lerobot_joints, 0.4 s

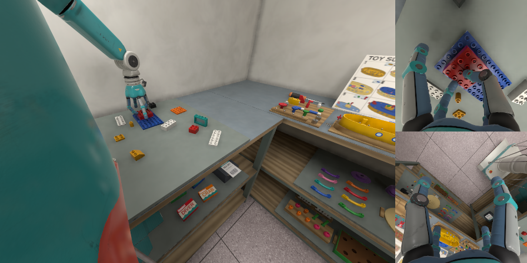R joints 77 75 -54 98 -81 104 132, 456 -360 351, 0 0 -100, 1 100 0, 126, tips 0 -73 123, 72 0 123, 0 72 123, -72 0 123. L joints 42 96 -92 77 -61 44 -25, 274 690 49, -1 -1 -100, 100 -2 -1, 18, tips 0 14 122, 76 0 121, 0 -18 123, -76 0 121. Torso joints 514. Base. Head 52 34. Camera 131 70 326, 51 65 -57, 78 -62 0
{"right_j1.pos": 76.5, "right_j2.pos": 74.6, "right_j3.pos": -54.4, "right_j4.pos": 98.0, "right_j5.pos": -80.7, "right_j6.pos": 103.7, "right_j7.pos": 132.5, "right_grip.pos": 100, "right_thumb_x.pos": 0.0, "right_thumb_y.pos": -72.6, "right_thumb_z.pos": 123.2, "right_index_x.pos": 72.4, "right_index_y.pos": 0.0, "right_index_z.pos": 123.3, "right_middle_x.pos": 0.0, "right_middle_y.pos": 72.5, "right_middle_z.pos": 123.2, "right_ring_x.pos": -72.5, "right_ring_y.pos": 0.0, "right_ring_z.pos": 123.2, "left_j1.pos": 41.6, "left_j2.pos": 96.4, "left_j3.pos": -91.9, "left_j4.pos": 76.8, "left_j5.pos": -60.7, "left_j6.pos": 43.8, "left_j7.pos": -24.6, "left_grip.pos": 15, "left_thumb_x.pos": 0.0, "left_thumb_y.pos": 13.6, "left_thumb_z.pos": 122.4, "left_index_x.pos": 76.2, "left_index_y.pos": 0.0, "left_index_z.pos": 121.5, "left_middle_x.pos": 0.0, "left_middle_y.pos": -18.1, "left_middle_z.pos": 123.1, "left_ring_x.pos": -76.4, "left_ring_y.pos": 0.0, "left_ring_z.pos": 121.4, "t1.pos": 514.5, "forward.pos": 0.0, "left.pos": 0.0, "turn_left.pos": 0.0, "pan.pos": 51.6, "tilt.pos": 34.5}

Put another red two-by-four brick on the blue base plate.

{"right_j1.pos": 76.5, "right_j2.pos": 74.5, "right_j3.pos": -54.4, "right_j4.pos": 98.0, "right_j5.pos": -80.7, "right_j6.pos": 103.6, "right_j7.pos": 132.5, "right_grip.pos": 100, "right_thumb_x.pos": 0.0, "right_thumb_y.pos": -72.5, "right_thumb_z.pos": 123.2, "right_index_x.pos": 72.3, "right_index_y.pos": 0.0, "right_index_z.pos": 123.3, "right_middle_x.pos": 0.0, "right_middle_y.pos": 72.3, "right_middle_z.pos": 123.3, "right_ring_x.pos": -72.3, "right_ring_y.pos": 0.0, "right_ring_z.pos": 123.3, "left_j1.pos": 41.5, "left_j2.pos": 96.4, "left_j3.pos": -91.9, "left_j4.pos": 76.7, "left_j5.pos": -60.5, "left_j6.pos": 43.8, "left_j7.pos": -24.8, "left_grip.pos": 23, "left_thumb_x.pos": 0.0, "left_thumb_y.pos": 21.1, "left_thumb_z.pos": 123.5, "left_index_x.pos": 96.1, "left_index_y.pos": 0.0, "left_index_z.pos": 108.8, "left_middle_x.pos": 0.0, "left_middle_y.pos": -20.7, "left_middle_z.pos": 123.0, "left_ring_x.pos": -96.4, "left_ring_y.pos": 0.0, "left_ring_z.pos": 108.6, "t1.pos": 514.8, "forward.pos": 0.0, "left.pos": 0.0, "turn_left.pos": 0.0, "pan.pos": 51.5, "tilt.pos": 34.5}
